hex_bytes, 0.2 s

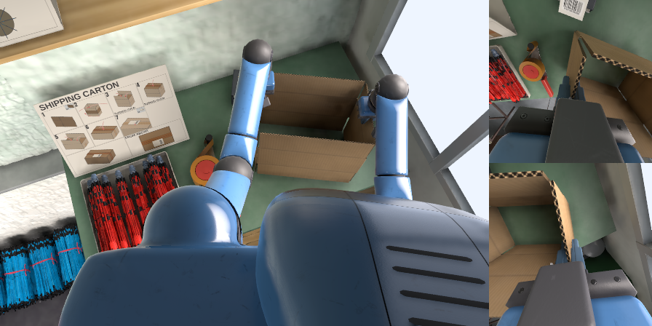R 362 1139 595, -1 99 16, 100 0 4, 7. L 35 1138 649, 1 100 -5, 100 0 4, 7. Base. Camera 1416, 0 93 37, 100 0 0

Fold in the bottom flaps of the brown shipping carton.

7417D67E488F80347EFF07F37AE8007D17E746AFF1800800800
